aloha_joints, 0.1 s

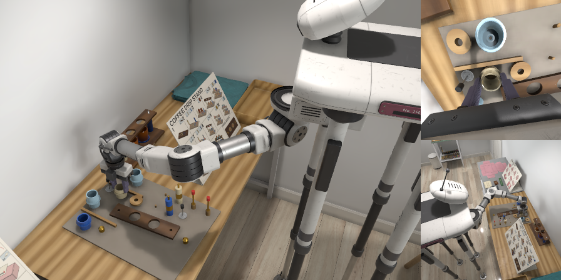R joints -51 92 108 82 85 72 70, 807 124 55, -1 0 -100, -99 15 1, 41. Torso joints 685. Base. Camera 217 1004 1126, 20 -74 -64, -96 -28 1
[-0.896, 1.604, 1.892, 1.423, 1.487, 1.264, 1.216, 0.38, 0.685, 0.000, 0.000, 0.000]

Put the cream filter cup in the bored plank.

[-0.898, 1.611, 1.887, 1.428, 1.482, 1.270, 1.216, 0.33, 0.685, 0.000, 0.000, 0.000]
